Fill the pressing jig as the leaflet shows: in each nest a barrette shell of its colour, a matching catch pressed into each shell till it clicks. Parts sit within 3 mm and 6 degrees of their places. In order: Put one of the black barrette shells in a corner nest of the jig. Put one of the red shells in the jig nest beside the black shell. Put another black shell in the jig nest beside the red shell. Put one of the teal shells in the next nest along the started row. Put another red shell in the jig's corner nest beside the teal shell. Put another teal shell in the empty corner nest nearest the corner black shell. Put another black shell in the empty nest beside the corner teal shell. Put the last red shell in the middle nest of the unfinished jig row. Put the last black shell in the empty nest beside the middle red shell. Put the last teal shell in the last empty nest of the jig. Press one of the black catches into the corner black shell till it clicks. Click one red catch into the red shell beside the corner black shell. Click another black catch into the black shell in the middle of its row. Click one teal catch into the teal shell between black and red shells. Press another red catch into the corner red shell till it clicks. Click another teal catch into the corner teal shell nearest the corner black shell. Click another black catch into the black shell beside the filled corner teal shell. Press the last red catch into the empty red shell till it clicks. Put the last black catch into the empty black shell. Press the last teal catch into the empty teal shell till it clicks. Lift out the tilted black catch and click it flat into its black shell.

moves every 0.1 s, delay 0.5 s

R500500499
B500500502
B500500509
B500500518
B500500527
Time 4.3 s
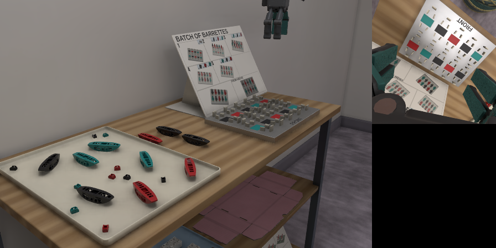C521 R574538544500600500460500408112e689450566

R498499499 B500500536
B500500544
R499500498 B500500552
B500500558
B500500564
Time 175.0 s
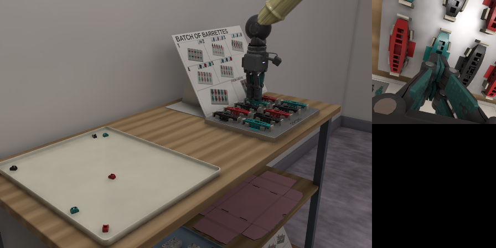C521 R562589556500600500435500424000e635448506

R458498451500499500500e461485489
R457499450500499500500e458486488
R457500450500499500500e457489487
R455500449499498500500
R455500449
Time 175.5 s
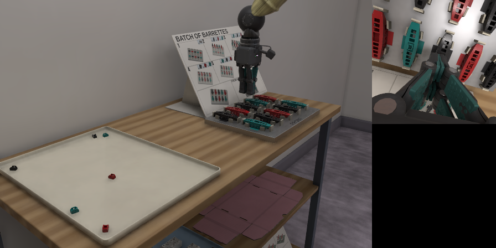C521 R552582544500600500436500424000e629441501

R456499451500499501500e457493481
R457499451500499501500e459495481
R458499450e458496480
R457500451499499500500
R456500451499498500500
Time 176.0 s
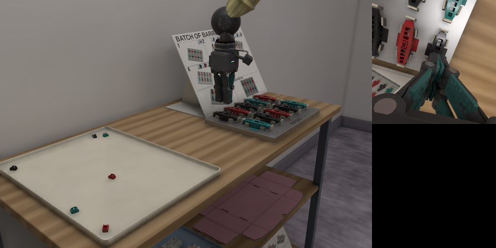C521 R529582517501600500437501422000e605433494

R456500451e460500475
R457499450500499501500e461501474
R458500451500499501500e463503475
R457500451
R457500452499499501500
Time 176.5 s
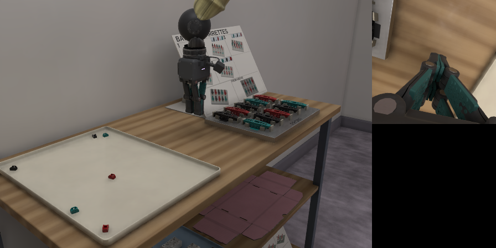C521 R508581493501600501439501421000e580430482

R456500450499498501500e465508472
R457500451e466510472
R461504456500499500500e468512474
R464508460e469514476
R473509470e476513482
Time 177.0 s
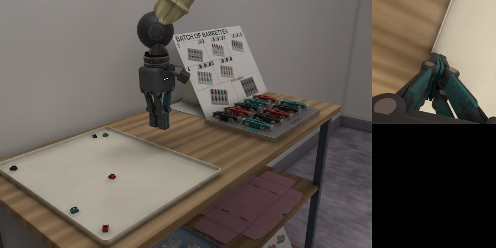C521 R482581463500600501440501420000e558431467

R483508480
R492504491
hold
hold
hold
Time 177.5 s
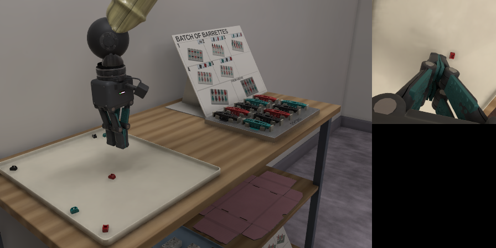C521 R459583438501600500442501418000e540436451

R500500500
hold
R500501501
hold
R500500501
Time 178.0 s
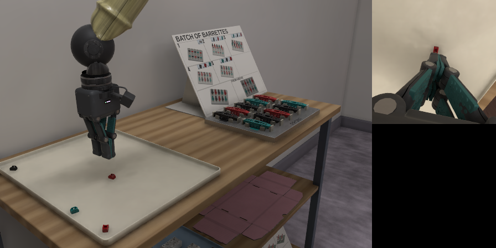C521 R455585433500600500442500418000e535439448

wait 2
R502511498500494500521
R502522497500488500500
R501526497500491500500
R500521499
R500514499
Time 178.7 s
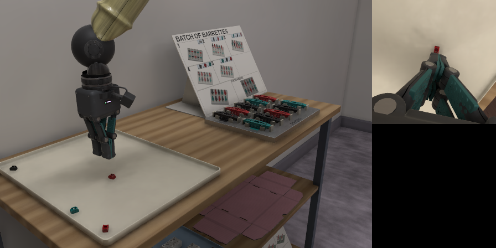C521 R455586433500600500442500418000e535439448

R500508500
hold
hold
hold
hold
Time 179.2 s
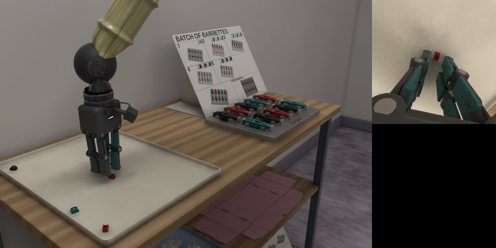C521 R455595432500600500452500412021e531445449

hold
R500500500500500500479
hold
hold
hold
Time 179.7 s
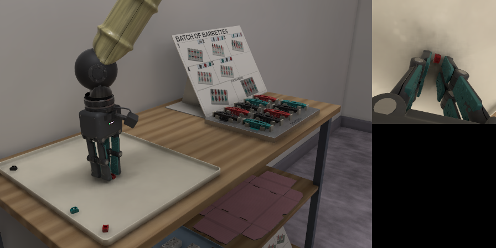C521 R455597432500600500452500412021e530446449

R501494499e503498503
R501484499
R504475505
R512472513
R521473524500501500500
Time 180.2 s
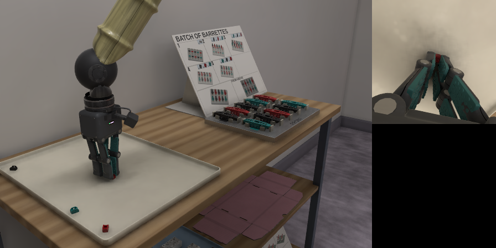C521 R455597432500600500452500412009e530446449

R530478535500502500500e534480524
R536485543500503499500e536485529
R541493548500503499500e537489530
R543499550e536492529
R543500549500502500500e537493529
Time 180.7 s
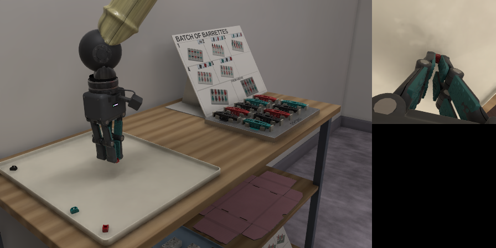C521 R459587436500600500452500412009e536440451

R543500550e538495528
R543499550500502499500e538497527
R543500550500503499500e540498526
R543499550501503500500e541499525
R543500549501502500500e541501523
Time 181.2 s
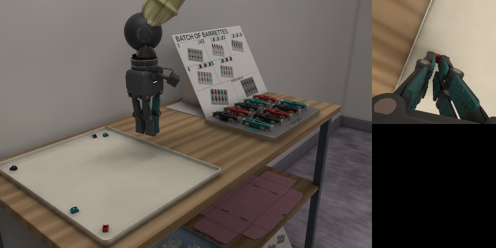C521 R480582460500600500448500415009e556432466

R543499550501502499500e542502522
R542500550500502499500
R542500550500502499500
R543499550501502500500e543506518
R543499550501502500500e544508517
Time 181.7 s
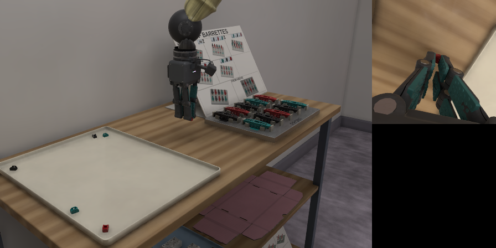C521 R503581488499600500444499417009e578431481

R543499550501503499500e543510515
R542500550
R541499550501502500500
R543499550501502500500e540514512
R543499549501502500500e539515511
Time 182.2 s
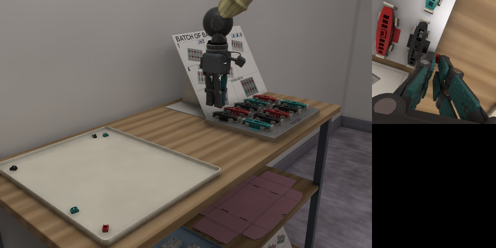C521 R527581515499600500441499419009e603433493

R543500550500503499500e536516509
R541501549e531517508
R536504544501501499500e525517508
R530505536501501500500e519516507
R521505525e512512505
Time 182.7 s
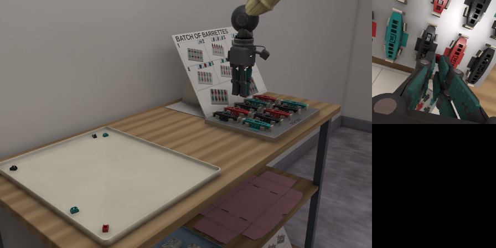C521 R550581542499600500438499422009e626440501

R513504515e506507503
R505501506e501502501
Re499500500
R499498498
hold
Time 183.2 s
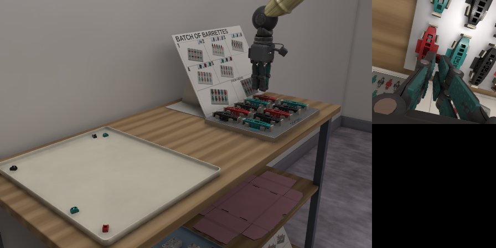C521 R570584566499600499435499424009e643450506

R498499499
hold
hold
R500499499
hold
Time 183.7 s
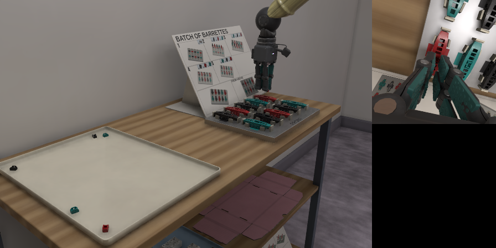C521 R573585568500600500435500424009e645452507

hold
hold
hold
hold
R500499498
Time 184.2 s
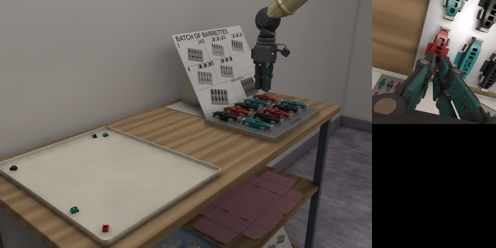C521 R572584568500600500435499424009e645452507

R500499498
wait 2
R499504500
R498510500
R499511500
R500508500
R500504500
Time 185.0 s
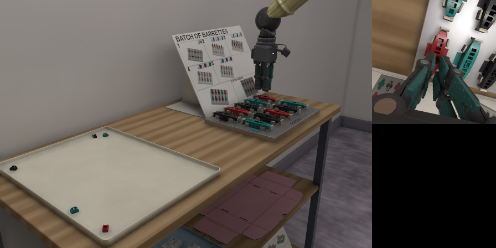C521 R572584568500600500435500424009e645452507

R500503499
R500503499
R500503499e501503501
Re501503501
hold
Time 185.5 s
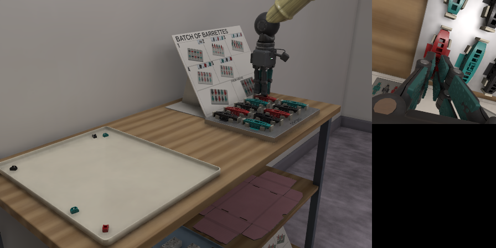C521 R572589568500600500435499424009e643454508

hold
R499500500500500500510
R500500500500500500506
R500499499
hold
